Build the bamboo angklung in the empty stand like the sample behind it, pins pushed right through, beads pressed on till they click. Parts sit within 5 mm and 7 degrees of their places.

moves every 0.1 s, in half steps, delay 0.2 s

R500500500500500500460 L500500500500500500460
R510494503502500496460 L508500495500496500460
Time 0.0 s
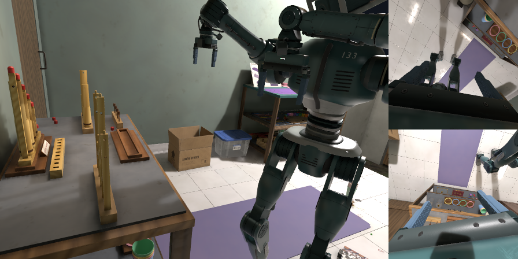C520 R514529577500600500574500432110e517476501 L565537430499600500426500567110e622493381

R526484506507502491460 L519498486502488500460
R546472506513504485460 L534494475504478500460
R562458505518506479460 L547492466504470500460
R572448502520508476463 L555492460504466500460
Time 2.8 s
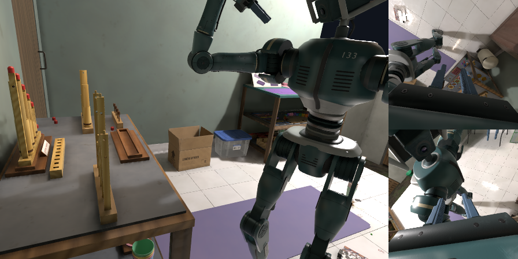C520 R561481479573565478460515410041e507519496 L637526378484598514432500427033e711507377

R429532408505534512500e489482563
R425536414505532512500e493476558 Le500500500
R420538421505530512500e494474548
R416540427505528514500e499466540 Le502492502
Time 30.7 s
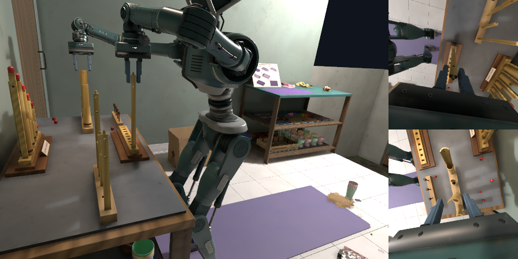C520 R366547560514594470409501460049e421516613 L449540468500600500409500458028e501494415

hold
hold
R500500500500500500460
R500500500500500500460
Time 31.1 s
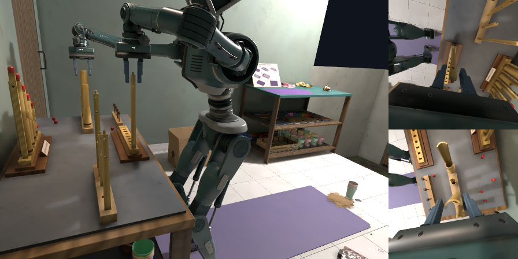C520 R366552560514594470408501460049e421518614 L449540468500600500409500458031e501494415

R500500500500500500460
R500500500500500500466
hold
hold
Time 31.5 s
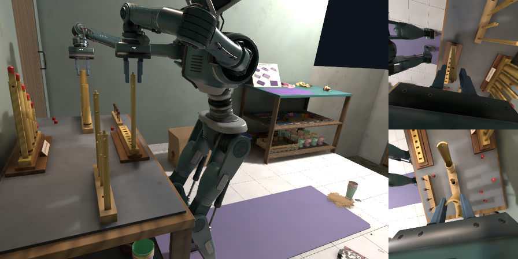C520 R366552560514594470408501460031e421518614 L449540468500600500409500458031e501494415

R500496500 L500496500
R500476500 L500478500
R503452499 L498456499
R513432495 L496442494
R526424492 L491440485500500500503e506472507
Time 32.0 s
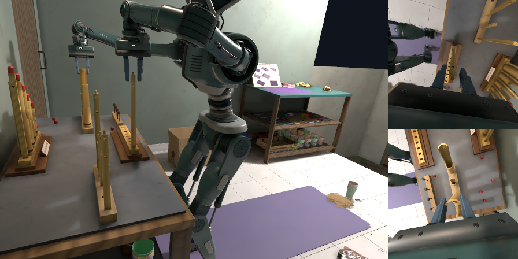C520 R366548560514594470408501460031e421517613 L449537468500600500409500458031e501493415

R553440484 L481460465e508482501
R577466475 L467486446
R591486462500500500500 L457506428
R593494449e512498523 L450518416
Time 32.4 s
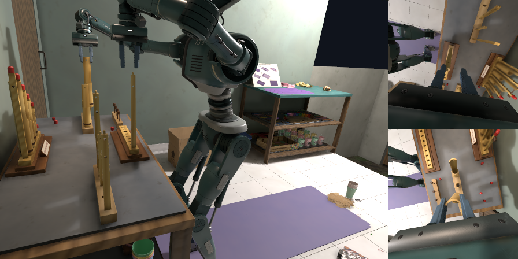C520 R374535557514595470408501460031e421512614 L446526463500600500409500458034e502488416

R586498435e501498503 L447526413
R576498422e492500483 L450530416
R568498412 L455534425
R563498408 L462536437
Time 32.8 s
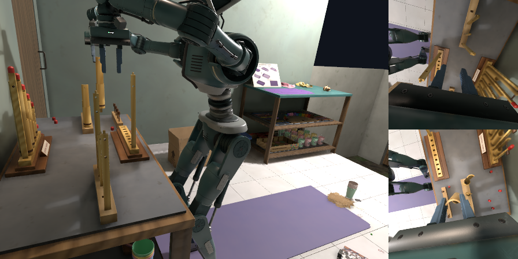C520 R393534545513595470408500460031e424513619 L435530445500600500409500458034e502492415

R560498409 L476534461
R560498410 L488530482
R561498411 L496518494
R566500411
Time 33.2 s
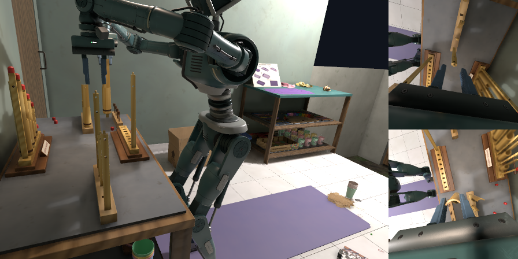C520 R406533526513595470408500460031e420512609 L429537434500600500409500458034e500497415

R567502414
R566504416
R568504416499498497500
R570504417
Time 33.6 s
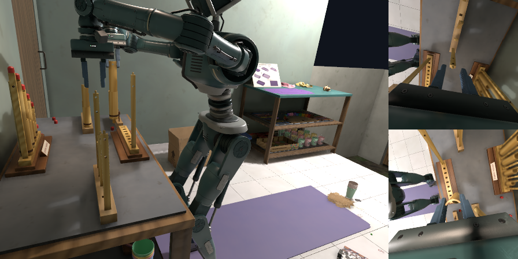C520 R420534507513595470408500460031e416511595 L429539434500600499409500458034e500498414

R569504419
R567504423
R555506435
R541508446
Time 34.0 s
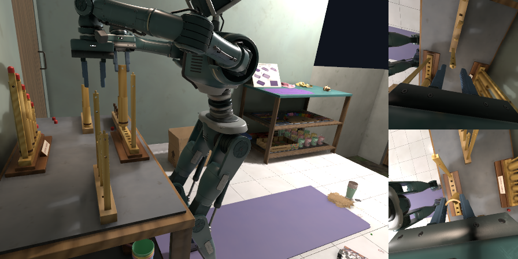C520 R434535489514594470409500459031e416509577 L429539434500600499409500458034e500498414

R530510457 L500500500
R526512461
R521516463
R516516470
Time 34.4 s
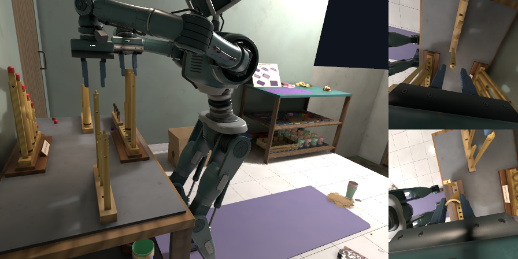C520 R443537478514594470409500459031e418508565 L429539434500600499409500458034e500498414

R508508482
R502502495
hold
hold
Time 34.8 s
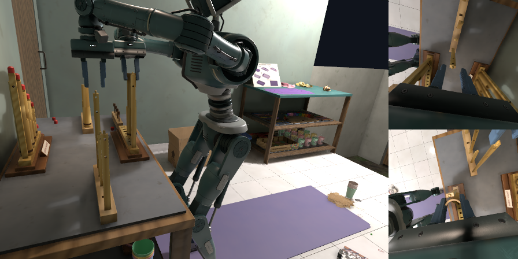C520 R446539472513594470409500459031e419509559 L429539434500600499409500458034e500498414

R501502498
R502506496
R502510496
R501510498
R500510500
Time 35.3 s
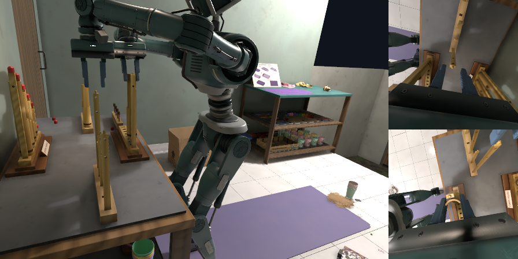C520 R446540472513594470409500459031e419509558 L429539434500600500409500458034e500498414

R500510500
R500510500
R500510500
R500512500
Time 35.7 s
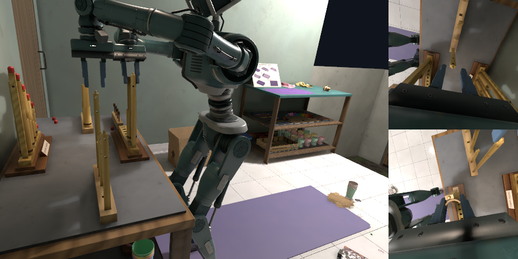C520 R446542472513594470409500459031e419510558 L429539434500600499409500458034e500498414

R501512498502498501500
R503510499
R503510499
R501510498500498500500
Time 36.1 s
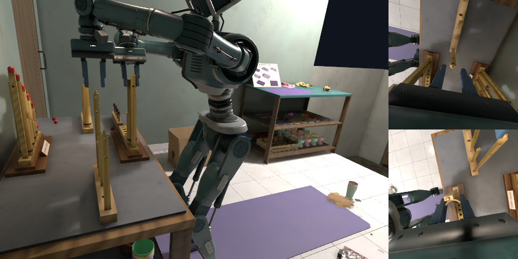C520 R446545472513595470409500459031e419511558 L429539434500600499409500458034e500498414

R500510500
R500508500
hold
R500502500
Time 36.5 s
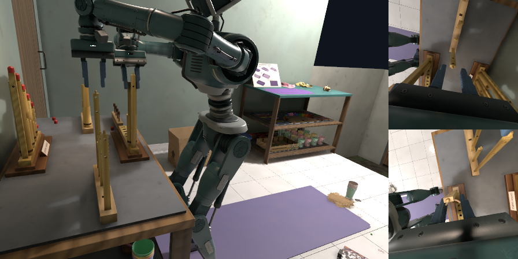C520 R446547472514595471409500458031e419513558 L429539434500600499409500458034e500498414

hold
hold
hold
R500502500500500500516 L500514500
L500530500
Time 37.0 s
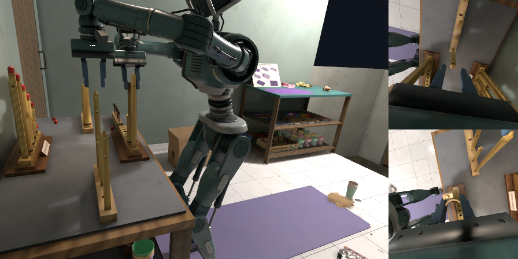C520 R446547472514595470409500458031e419513558 L429539434500600499409500458034e500498414

L500542500
L502544501
L502536501e502508496
R499496502 L500528500500502500466
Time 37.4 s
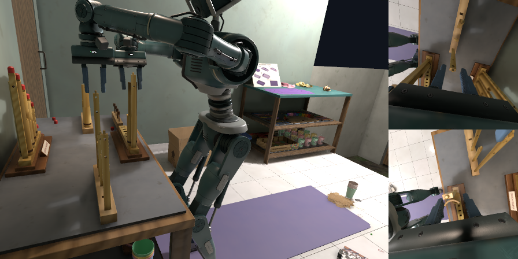C520 R446547472514595471409500458047e419513558 L429544434500600500409500458034e500500414

R497478507 L500514500
R492460514 L500506500500500500500
R480458524
R468468532
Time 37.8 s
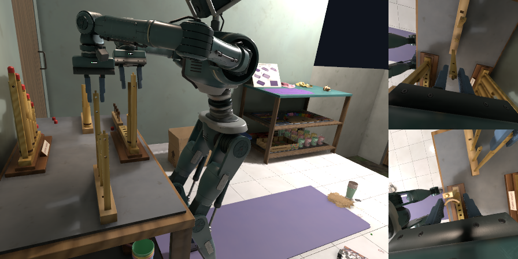C520 R446546472514595470409500458047e419512559 L429550434500600499409500459020e501502413

R447488546
R431502557500502500500
R419510565
R415510567 L500494500
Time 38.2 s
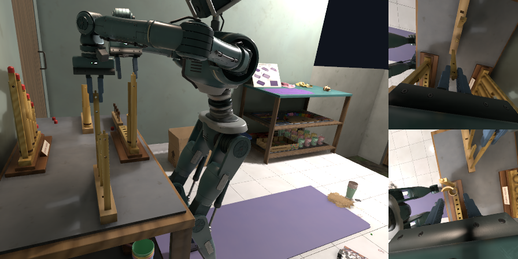C520 R439539479514595470409500458047e417510566 L429550434500600499409500458015e501502413

R414512569 L500476500
R414512569 L499454502
R414512569 L501440513
R415512567502502501500 L501440527
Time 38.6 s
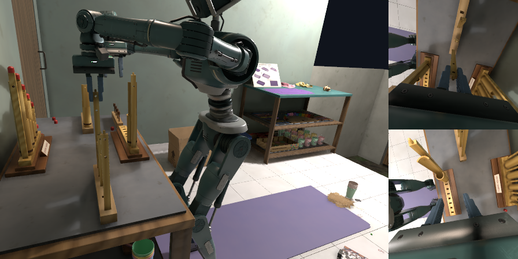C520 R421541494514594470409500458047e415513581 L429548434500600499409500458015e501501413

R415512567 L503458556
R415514567 L505476583
R414516569e507504543 L507488602
R417518568499502502500e507500538 L507488608
